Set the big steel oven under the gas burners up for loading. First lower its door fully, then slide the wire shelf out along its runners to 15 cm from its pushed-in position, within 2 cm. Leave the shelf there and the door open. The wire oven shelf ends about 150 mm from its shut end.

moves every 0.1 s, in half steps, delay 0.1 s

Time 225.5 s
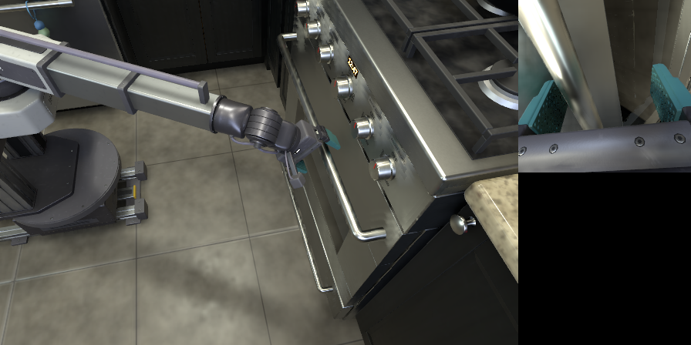C554 R536668386570571514431571486094e480634388

R493510498499500508500
R480506496
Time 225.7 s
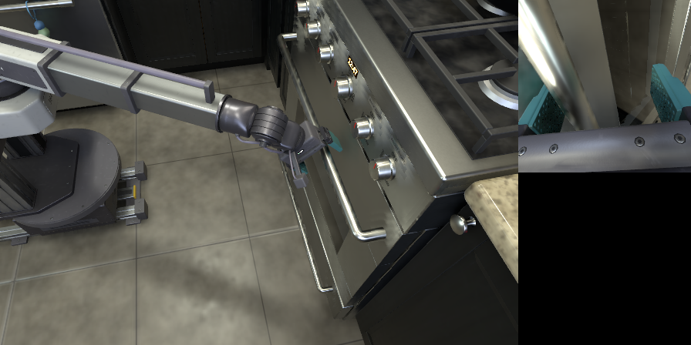C554 R537670386567573514428568485094e481634388

R472500495500500500500
R472496495500500497500
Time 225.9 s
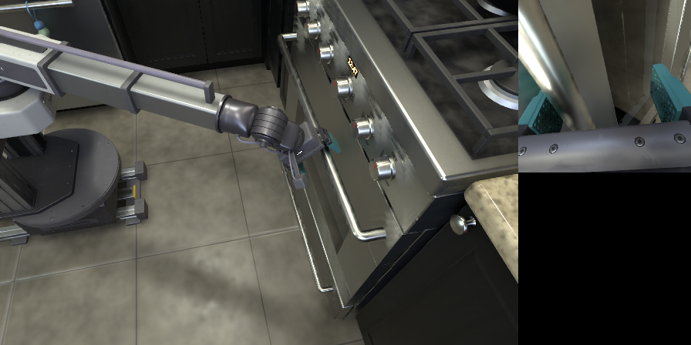C554 R534670385566574514427567485094e478634387

R471496494
R461498492
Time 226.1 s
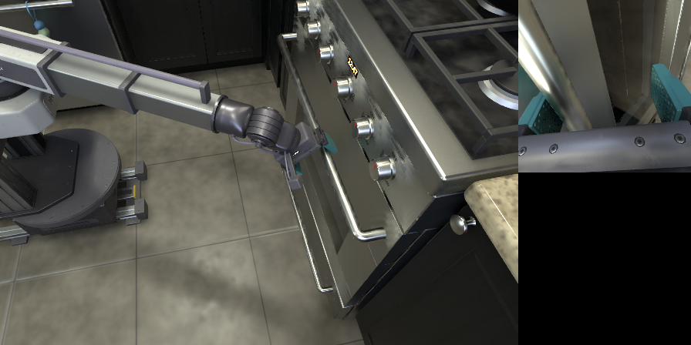C554 R533670385566574513428568486094e477634388

R445502489499498501500
R431506486498498504500
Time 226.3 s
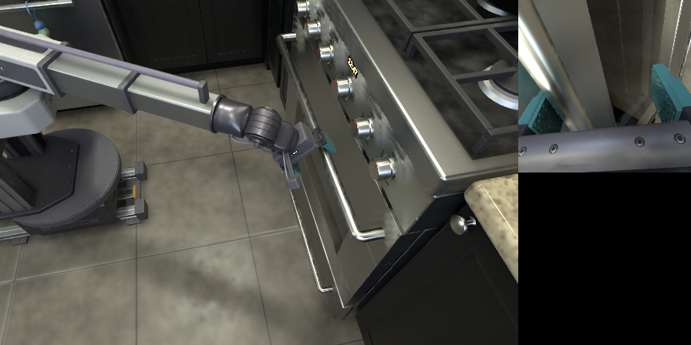C554 R531670385566574513427567486094e474634387

R416512483496498511500
R402520480497498518500
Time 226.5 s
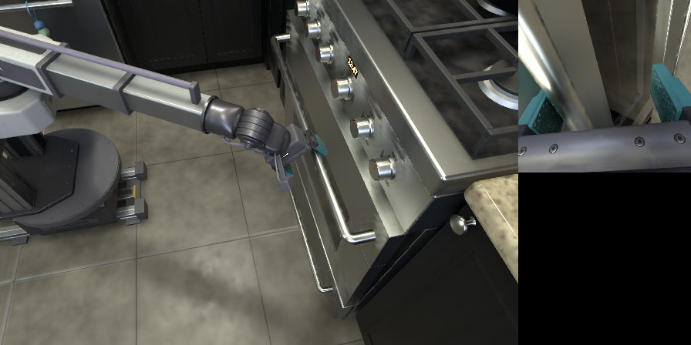C554 R525671384564576513426565485094e469634386

R385528476494498527500
R381534474492500534500
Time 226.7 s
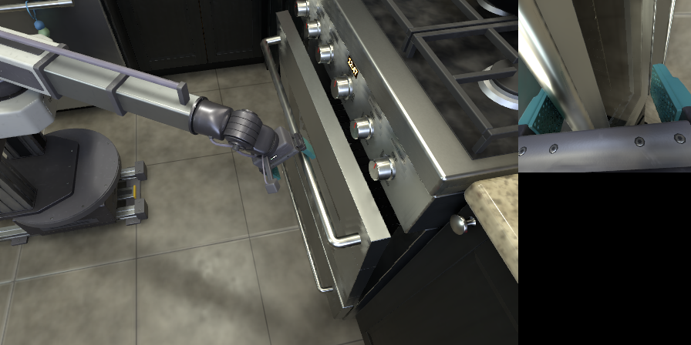C554 R512673381557581512420558484094e462634385

R390538475492500539500
R406536479492500542500
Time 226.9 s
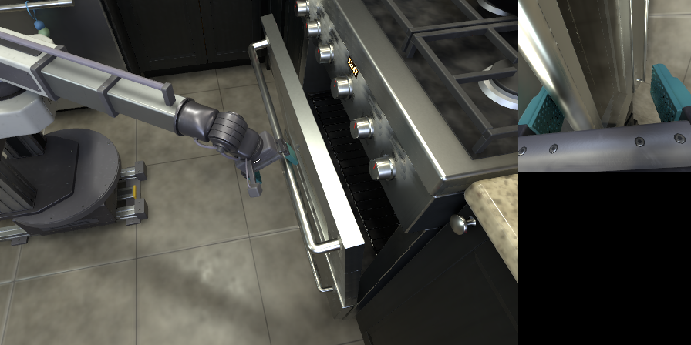C554 R501677379547588510414548483094e456634384

R426528483491498538500
R444520488494498529500
